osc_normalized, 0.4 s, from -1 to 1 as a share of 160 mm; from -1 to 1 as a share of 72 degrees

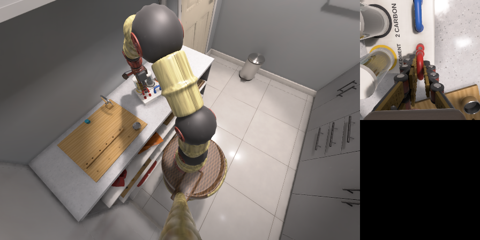R 527 -209 120, 1 0 -100, -95 32 -1, 10. Base. Camera 11 135 795, 25 -38 -89, -83 -55 0

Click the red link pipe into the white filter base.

[-0.005, -0.008, -0.032, 0.000, 0.000, 0.000, 1.00, 0.000, 0.000, 0.000]
